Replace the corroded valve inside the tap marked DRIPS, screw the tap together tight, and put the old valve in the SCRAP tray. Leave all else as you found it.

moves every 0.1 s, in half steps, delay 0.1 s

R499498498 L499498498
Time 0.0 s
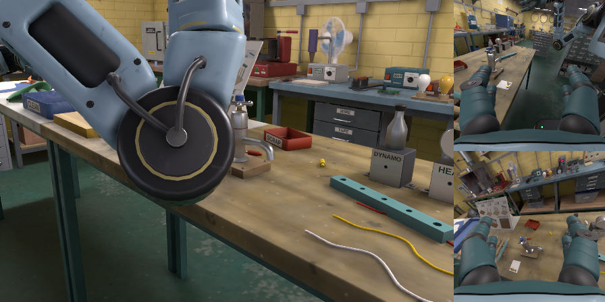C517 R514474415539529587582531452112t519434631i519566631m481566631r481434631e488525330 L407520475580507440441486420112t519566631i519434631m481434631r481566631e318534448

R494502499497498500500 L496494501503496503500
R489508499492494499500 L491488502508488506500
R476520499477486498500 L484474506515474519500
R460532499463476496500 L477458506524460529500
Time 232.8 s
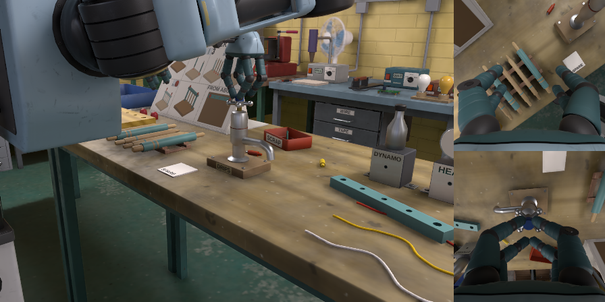C517 R509534469499600498438501578009t520487630i519512631m481508627r481492627e531483397 L456531505541591503508500400081t518548631i519452631m481452631r481548631e361497515

Rt499492501i500508500m500510503r500490503
Rt499492501i500508500m500508502r500492502
Rt499497501m500506502r500494502
R500496500503492500500i500502500
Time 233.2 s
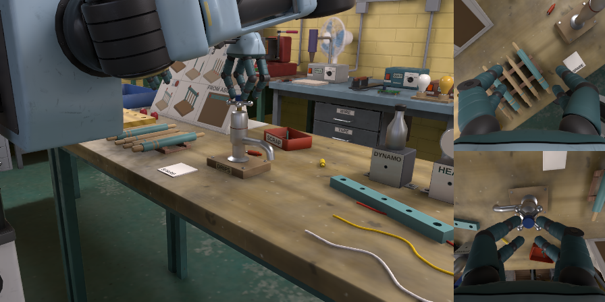C517 R510534470499600498438501578024t519479631i519519631m481518630r481482630e531483397 L457531506541591503509500400081t518548631i519452631m481452631r481548631e360497515

R505498506504476499500t500502500
R507498512504450499500i500499501
R500498513502416499500t500501500
R490498510502392499500
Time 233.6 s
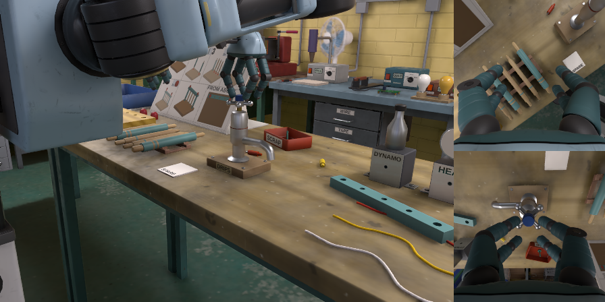C517 R510534471500600500430500571026t519479631i519521631m481521631r481479631e531483397 L457531506541591503509500400081t518548631i519452631m481452631r481548631e360497515

R482500507502380499500
R483502501502390499500
R486504499500412500500
R490504498500442500500
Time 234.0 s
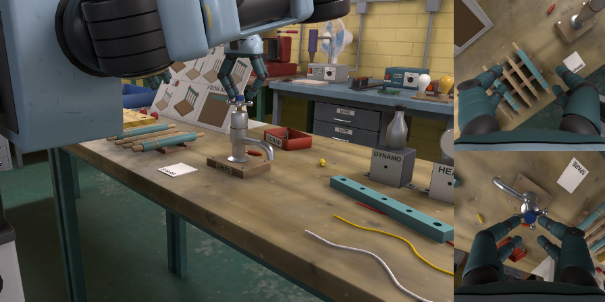C517 R508534473500600500402500520025t519479631i519521631m481521631r481479631e530485399 L457531506541591503509500400081t518548631i519452631m481452631r481548631e360497515

R496504498500468500500
hold
hold
hold
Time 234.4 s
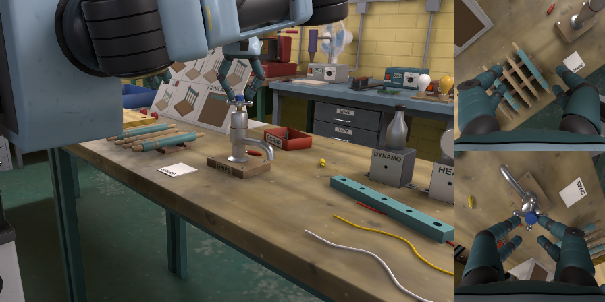C517 R507534473500600500400500494025t519480631i519521631m481521631r481479631e530486400 L457531506541591503509500400081t518548631i519452631m481452631r481548631e360497515

hold
R498500494
R496500493
hold
R496500493t500500501
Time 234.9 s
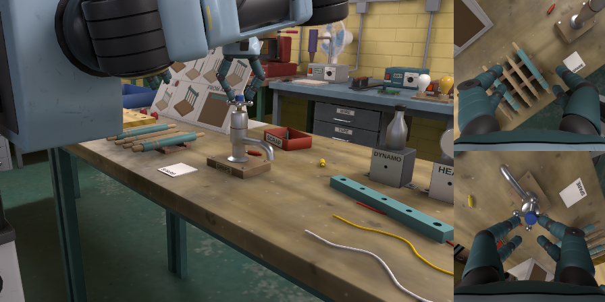C517 R507534473500600500400500494025t519479631i519521631m481521631r481479631e530486400 L457531506541591503509500400081t518548631i519452631m481452631r481548631e360497515

R496500493
hold
hold
hold
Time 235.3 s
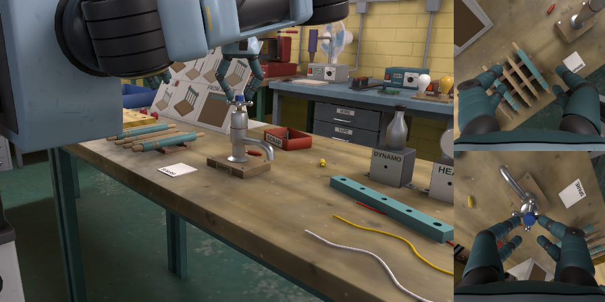C517 R506534472500600500400500494025t518480632i519521631m481521631r481479631e530486399 L457531506541591503509500400081t518548631i519452631m481452631r481548631e360497515

Rt500499500
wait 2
Rt500506500i500494500m500490501r500510501
hold
Rm500495500r500504500
Rt500503499i500498499m500498499r500502499
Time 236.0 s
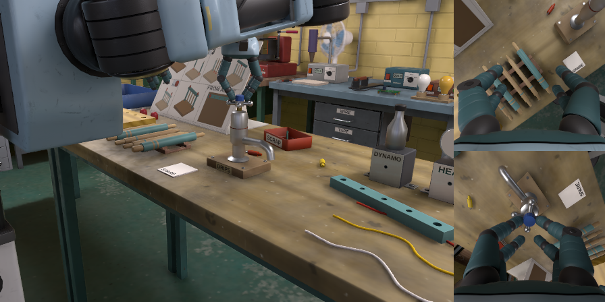C517 R507535472500600500400500494017t519484632i519517632m481514632r481486632e531486399 L457531506541591503508500400081t518548631i519452631m481452631r481548631e360497515

Rt500507497i500489496m500492496r500508496
Rt500512495i500481492m500483492r500518492
Rt500516493i500475488m500477489r500523489
Rm500483491r500517491
R502498496500510500500t500516493i500475488m500484492
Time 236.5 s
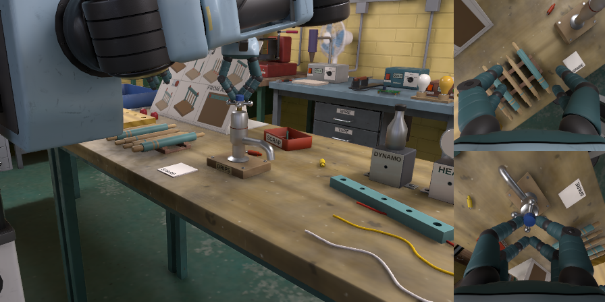C517 R507535472500600500400500494013t518486631i519515631m481506628r481494628e531486399 L457531506541591503508500400081t518548631i519452631m481452631r481548631e360497515

R505498496500526500500r500515492
R507498496500544500500
R509498495500560500500
R511498494500568500500t500511496i500482493m500491496r500509496
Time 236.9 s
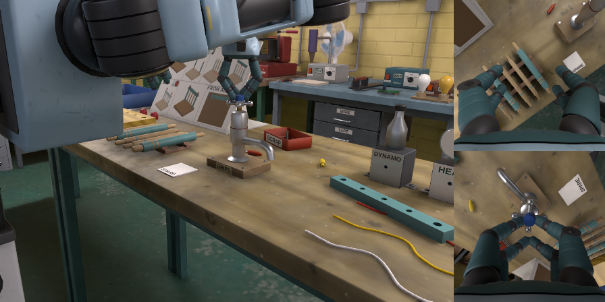C517 R507535472500600500400500505013t518486631i519515631m481505628r481494628e531486399 L457531506541591503509500400081t518548631i519452631m481452631r481548631e360497515

R511498491500574500500t501509497i500485494m500493497r500507497
R510498490500566500500t501511496i500483493m500491496r500509496
R497498497500488500500t501512495i500481492m500490495r500511495
hold
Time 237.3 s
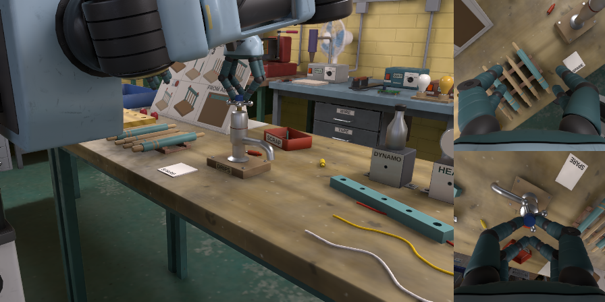C517 R509535472500600500409500541013t518486631i519515631m481506629r481494628e531485398 L457531506541591503508500400081t518548631i519452631m481452631r481548631e360497515

hold
hold
hold
R500500497500510500500t500509496i499484493m500493496r500507496
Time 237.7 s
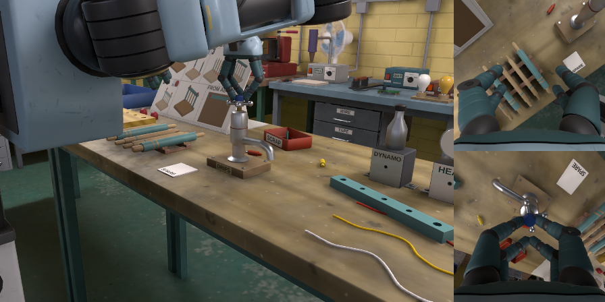C517 R508535472500600500404500527013t518486631i519515631m481506629r481494628e531485399 L457531506541591503508500400081t518548631i519452631m481452631r481548631e360497515

R503498497500522500500t500510496
R505498496500534500500i499483493m500492496r500508496
R505498496500540500500i499483493m500491496
R506498495500542500500t501511496r500509496
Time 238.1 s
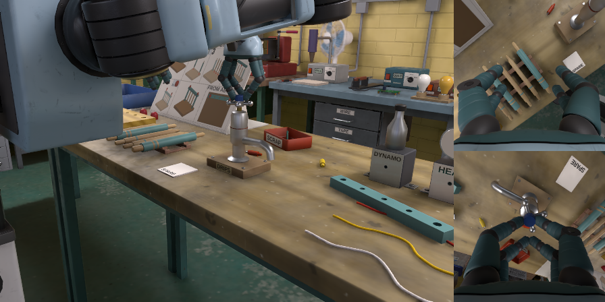C517 R509535472500600500406500535013t518486631i519515631m481506628r481494628e531485398 L457531506541591503508500400081t518548631i519452631m481452631r481548631e360497515

R506496495500544500500t501513495i499480491m500489494r500511494
R505496493500540500500t501514494i499478490m500487493r500513493
R503496495500534500500t501515493i499476488m500484491r500515491
R502496496500524500500t501516493r500516491
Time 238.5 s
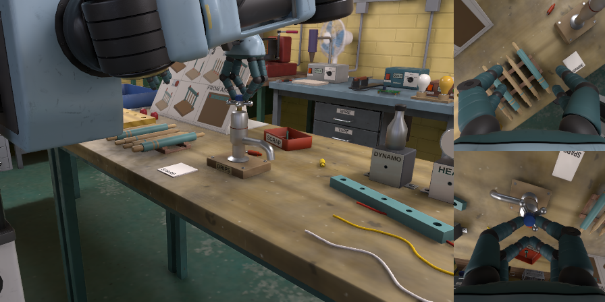C517 R510535471500600500417500556013t518486631i519515631m481506628r481494628e531485398 L457531506541591503509500400081t518548631i519452631m481452631r481548631e360497515

Ri499475487
R499496496i499476488r500515492
hold
hold
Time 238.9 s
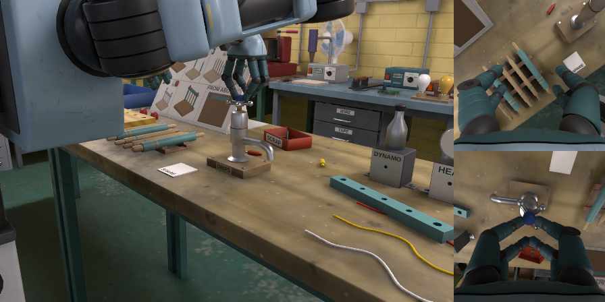C517 R510535472500600500423500564012t518486631i519514631m481505628r481495628e531485398 L457531506541591503509500400081t518548631i519452631m481452631r481548631e360497515

Rt500512495i499482492m500488494r500512494
Rt500504499i500494498m500496498r500504498
Rt500499500i500501500m500501500r500499500
Rt500497500i500503500m500503500r500497500
Rt501495500i500505500m500505500r500495500
Rt501494499i500506499m500510501r500490501
